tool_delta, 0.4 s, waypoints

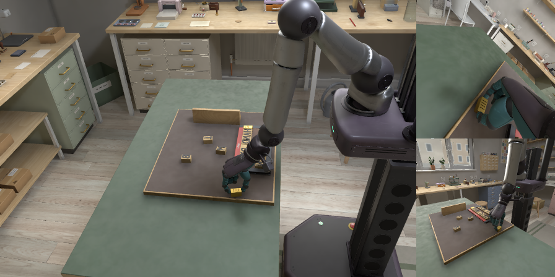R 33 858 811, 0 100 0, -100 0 -6, 18, tips 15 23 124, 15 68 125, 7 43 71, -10 40 63, -21 39 57. Base. Camera 901, -4 62 79, 100 7 0

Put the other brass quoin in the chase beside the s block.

R499500481500500500485t501514497i502486496m500500496r500500496l500500497 B500500500
